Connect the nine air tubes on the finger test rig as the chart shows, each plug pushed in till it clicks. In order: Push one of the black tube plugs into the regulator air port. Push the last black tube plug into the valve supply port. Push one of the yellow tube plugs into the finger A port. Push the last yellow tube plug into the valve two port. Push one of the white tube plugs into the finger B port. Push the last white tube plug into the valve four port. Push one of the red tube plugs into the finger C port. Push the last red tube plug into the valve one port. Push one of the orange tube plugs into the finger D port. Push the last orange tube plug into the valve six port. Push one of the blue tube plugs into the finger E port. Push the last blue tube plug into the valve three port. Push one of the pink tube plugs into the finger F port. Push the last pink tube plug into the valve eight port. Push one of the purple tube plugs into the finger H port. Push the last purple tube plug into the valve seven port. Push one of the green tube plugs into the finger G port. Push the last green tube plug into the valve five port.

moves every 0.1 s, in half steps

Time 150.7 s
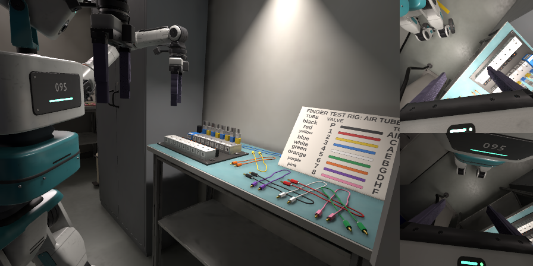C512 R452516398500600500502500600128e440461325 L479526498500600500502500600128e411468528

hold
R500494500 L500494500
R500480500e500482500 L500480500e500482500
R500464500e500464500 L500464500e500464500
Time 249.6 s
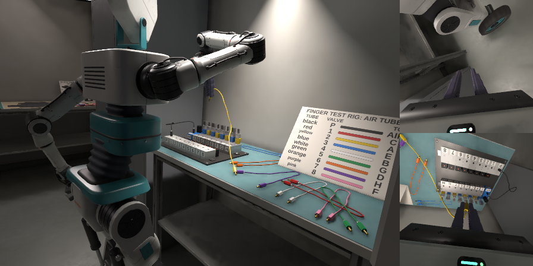C512 R516521551515591538426485566012e544473461 L374678543548585521420552471030e338553496

R472564576506480483500
R468564574506482483500
R472568574506482483500
R480574573508480483500e476528551
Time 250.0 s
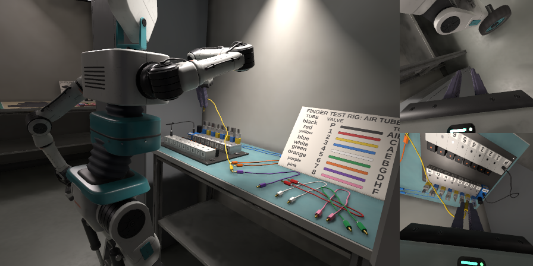C512 R510534565520588543417492556012e539479475 L374678543548585521420552471030e338553496

R492578567508482485500
R499580561509484487500
R503586548507486489500
R504586538505490491500
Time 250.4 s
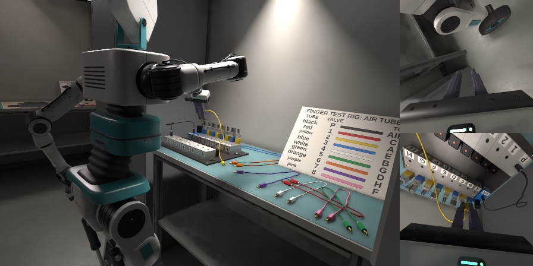C512 R509555579524583550410499544012e535488483 L374678543548585521420552471030e338553496

R495578531504494496500e487540524
R485568530e481530524
R477544531e475524527
R473522531502500500500
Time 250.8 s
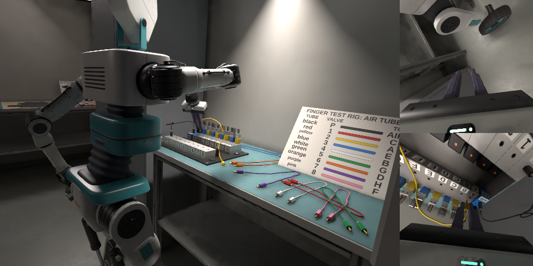C512 R505567586524583551409500542012e530496489 L374678543548585521420552471030e338553496

R482506520
hold
hold
hold
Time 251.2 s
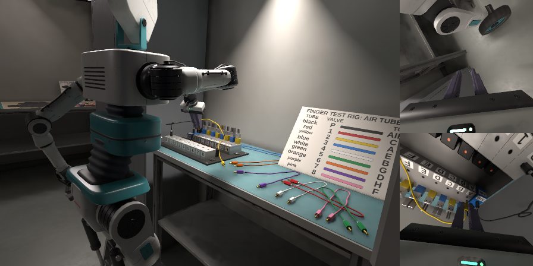C512 R504568588524582552409500542012e528497491 L374678543548585521420552471030e338553496

hold
R500508496
R501516494498500500500
R502516498
R500512500
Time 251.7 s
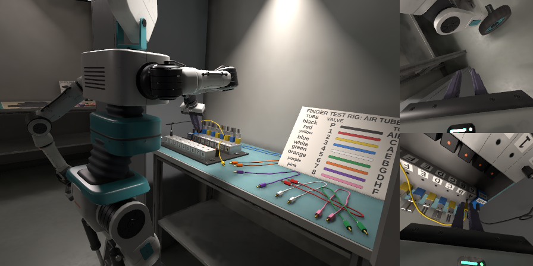C512 R504570587524583551409500542012e528499491 L374678543548585521420552471030e338553496

R500508502
R500506504
R500504504
R500504504
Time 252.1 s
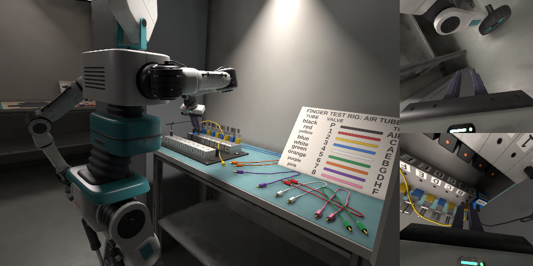C512 R504572588524583551409500542012e528500492 L374678543548585521420552471030e338553496

R502506502
R500506500
R500506500
R500508500
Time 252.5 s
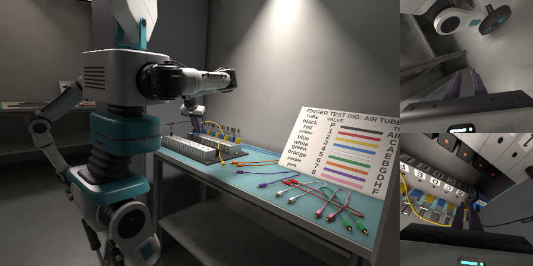C512 R504572588524582551409500542012e528500492 L374678543548585521420552471030e338553496

R500508498
hold
hold
R500514500
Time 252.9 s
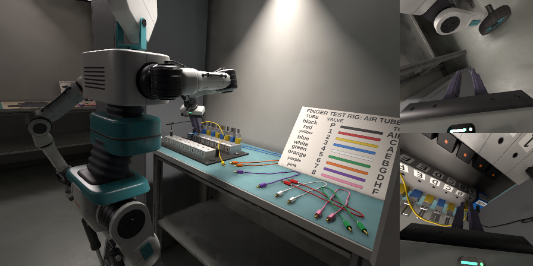C512 R504573588524582552409500542012e528500492 L374678543548585521420552471030e338553496

R500522500
R500524500
R500528498
R500534498
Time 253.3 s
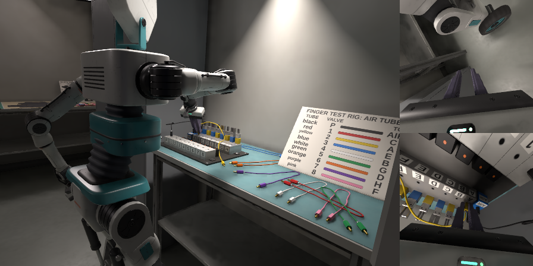C512 R504574588525581553409500542012e528502492 L374678543548585521420552471030e338553496

R502538498
R500532498
hold
hold
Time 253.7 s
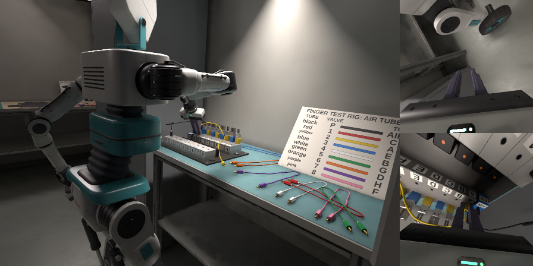C512 R504575588525581553409500542012e528503492 L374678543548585521420552471030e338553496

R500520496
R500510496
R500504496e498490500
R500498496
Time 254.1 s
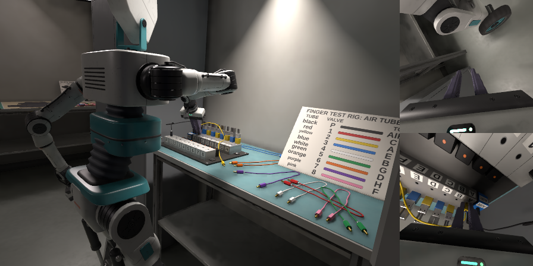C512 R504575588524582552409500542012e528502492 L374678543548585521420552471030e338553496

R500496496
hold
hold
R500496496500500500510
hold
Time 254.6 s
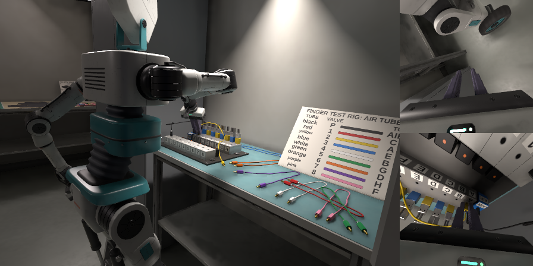C512 R504575588524582552409500542012e528501492 L374678543548585521420552471030e337553495

hold
hold
hold
hold
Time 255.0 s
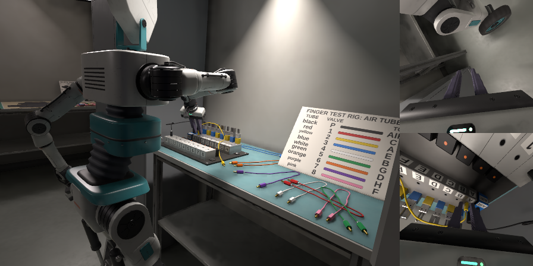C512 R504575588524582552409500542022e528501492 L374678543548585521420552471030e337553495

R497486494
R490462483
R487438475498500500503
R489418475500500500500
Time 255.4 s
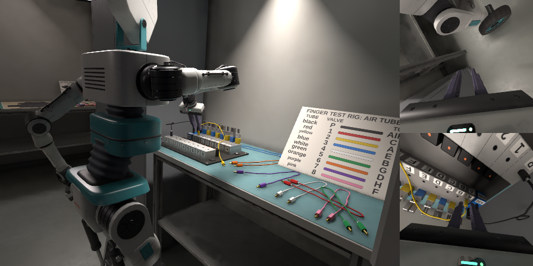C512 R503567585524582552409500542022e529496490 L374678543548585521420552471030e337553495

R495412472504496498523e519448474
R501416470510490497500e531450458
R510436467517484494519
R516468464523480491500
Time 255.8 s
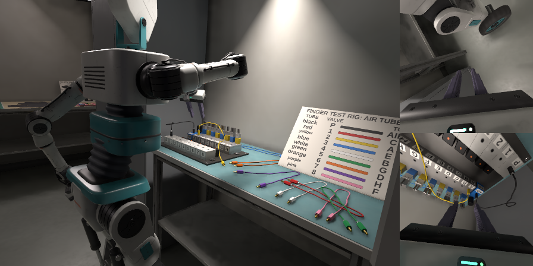C512 R503549578522577560406499535050e536487481 L374678543548585521420552471030e338553496

R518488464525476491500
R518496462523476489500
R518496462523476489500
R518496460523474489500
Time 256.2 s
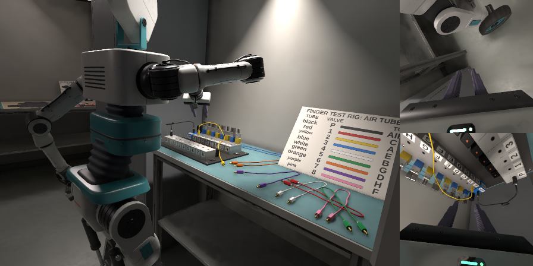C512 R507547569515563577402502518050e548490464 L374678543548585521420552471030e338553496

R519498458521474488500
R519498456518474484500e530522410
R519500452516472482500e523514405
R520502447512472481500e515506406
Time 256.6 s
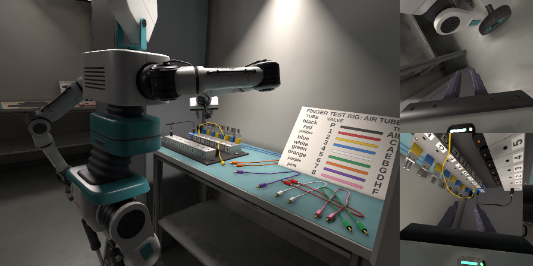C512 R511546561506551586401511500050e555496444 L374678543548585521420552471030e338553496

R521508441504474479500
R523514439496474478500
R525520439487478477500
R523524441477484478500
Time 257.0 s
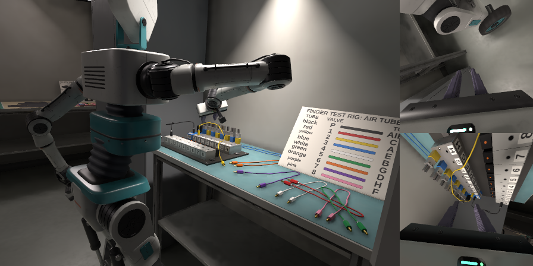C512 R516549546495551586407528478050e555491426 L374678543548585521420552471030e338553496

R524524445472490481500
R523522451468494484500e479428496
R516516464472498487500e485452506
R508508483e493478507
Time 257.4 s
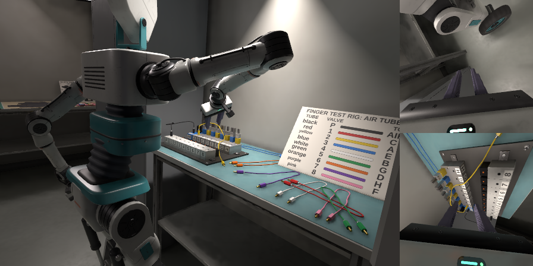C512 R521553535498568574412534467050e552478423 L374678543548585521420552471030e338553496

R502504496494500499500e498492504
Re500498504
hold
hold
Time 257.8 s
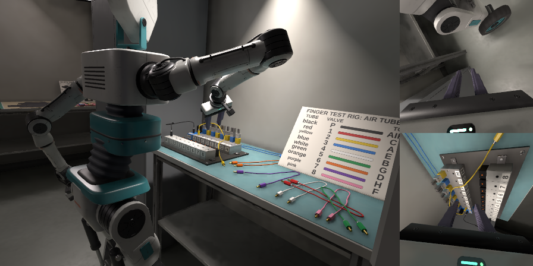C512 R521554535499570572412534466050e551477424 L374678543548585521420552471030e338553496

hold
hold
R500502500
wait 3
R508508483485502496500e495486507
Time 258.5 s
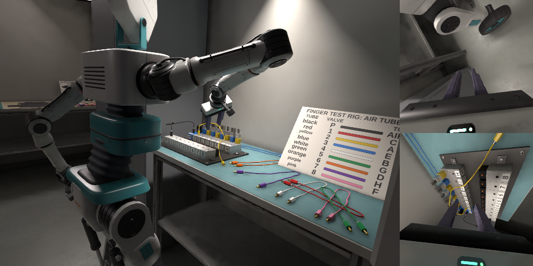C512 R521554535499570572412534466050e552478424 L374678543548585521420552471030e338553496

R514516466471504491500e493480513
R516516462465504490500e496488519
R516516462463506492500e501496524
R514516464463506494500
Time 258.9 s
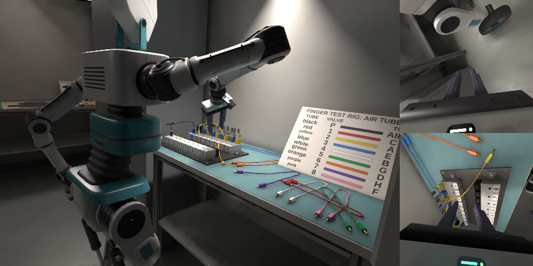C512 R525558527506585553413530461050e551475427 L374678543548585521420552471030e338553496

R514512466465508494500
R512510466465508494500
R512512466465510494500
R512512466465510496500
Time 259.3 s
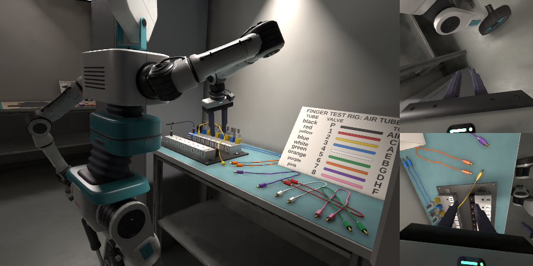C512 R527560519512595528412523459050e548470437 L374678543548585521420552471030e338553496

R512510466463510496500
R510508467464512498500
R510508469466512498500
R510508469466514498500
